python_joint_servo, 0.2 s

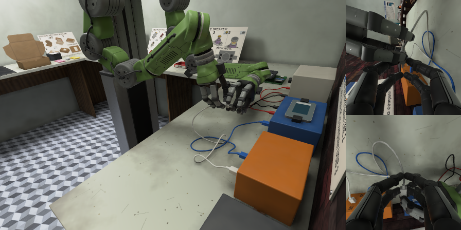R joints -11 -25 66 85 131 141 46, 477 -92 965, 26 16 -95, -7 99 14, 0, tips 19 -5 147, 18 9 147, -18 12 146, -18 -13 146. L joints -4 5 27 64 111 -103 -51, 528 -84 963, 2 -98 -18, -1 18 -98, 12, tips 19 13 145, 18 -16 146, -18 -7 147, -18 8 147. Torso joints 720. Base. Camera 726 -621 1244, -57 66 -48, 78 63 -7
right.servo_j([-0.197, -0.433, 1.161, 1.482, 2.295, 2.463, 0.808])
right.gripper.move(0.000)
right.move_thumb(0.019, -0.005, 0.147)
right.move_index(0.018, 0.009, 0.147)
right.move_middle(-0.018, 0.012, 0.146)
right.move_ring(-0.018, -0.013, 0.146)
left.servo_j([-0.077, 0.088, 0.469, 1.113, 1.945, -1.796, -0.894])
left.gripper.move(0.012)
left.move_thumb(0.019, 0.013, 0.145)
left.move_index(0.018, -0.016, 0.146)
left.move_middle(-0.018, -0.007, 0.147)
left.move_ring(-0.018, 0.008, 0.147)
torso.move(0.720)
base.move(0.000, 0.000, 0.000)

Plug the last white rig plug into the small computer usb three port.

right.servo_j([-0.198, -0.433, 1.161, 1.484, 2.295, 2.462, 0.809])
right.move_thumb(0.018, 0.028, 0.125)
right.move_index(0.018, -0.035, 0.115)
right.move_middle(-0.018, -0.029, 0.117)
right.move_ring(-0.018, 0.028, 0.118)
left.gripper.move(0.027)
left.move_thumb(0.019, 0.020, 0.146)
left.move_index(0.018, -0.024, 0.147)
left.move_middle(-0.018, -0.020, 0.147)
left.move_ring(-0.018, 0.019, 0.147)
